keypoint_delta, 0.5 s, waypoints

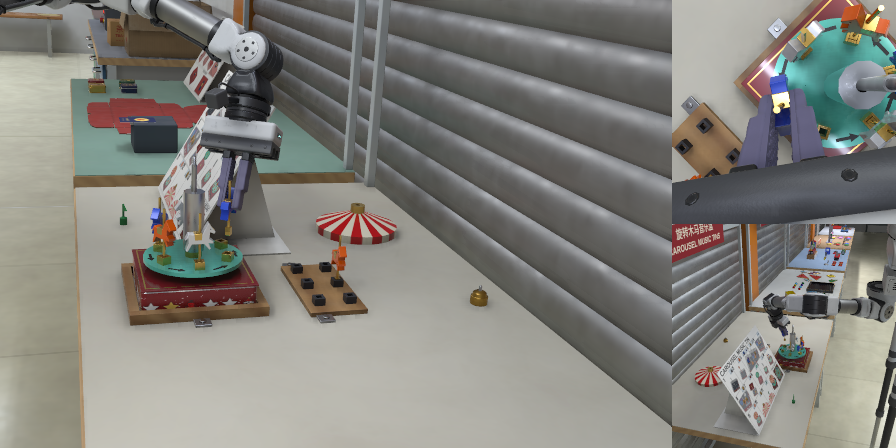R -133 353 1145, -10 91 -41, -97 0 24, 11. Base. Camera 509, 2 31 95, 100 -7 0

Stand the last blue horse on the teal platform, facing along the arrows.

R498516500493501503514501496 B500500500
